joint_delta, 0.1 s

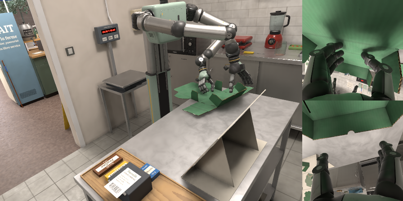R joints 81 -7 -92 34 -67 -13 43, 720 21 1007, 29 4 -96, 6 100 6, 126, tips 0 -75 145, 23 74 147, 0 74 146, -23 73 147. L joints 62 36 -120 116 -1 -61 27, 450 56 886, 59 -23 -77, 11 97 -20, 44, tips 0 31 144, 23 -32 146, 0 -30 147, -23 -31 147. Torso joints 884. Base. Camera 1393 -991 1516, -78 45 -44, 55 83 -11

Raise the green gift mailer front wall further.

R501498500496500502498500t500500500i500500500m500499500r500500500 L496496497492500502500504t500503501i500501501m500500500r500500500 B500500500
